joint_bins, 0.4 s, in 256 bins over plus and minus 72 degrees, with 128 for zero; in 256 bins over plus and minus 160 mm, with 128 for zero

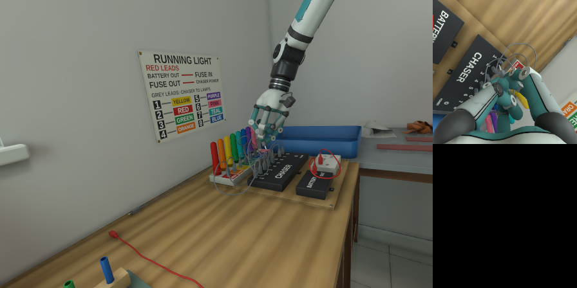R joints 19 23 117 36 35 -36, 567 -84 161, 27 26 -93, 95 -24 21, 23, tips 0 31 92, 8 -1 141, 9 -6 122, 7 -15 110, -14 -3 145. Torso joints 659. Base. Camera 308 489 319, 59 -77 -24, -80 -58 -13

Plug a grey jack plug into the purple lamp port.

136 132 124 128 106 84 39 128 128 128 128 128 128 128 128 128 128 128 128 128 128 128 128 128 128 128
